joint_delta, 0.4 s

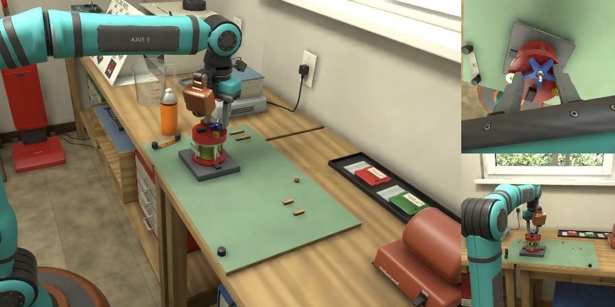R joints 23 -3 96 0 86 143, 588 -221 142, 0 0 -100, 25 -97 0, 43. Camera -95 -883 621, 64 57 -52, 69 -72 6

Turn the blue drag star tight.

R499501499501501680490
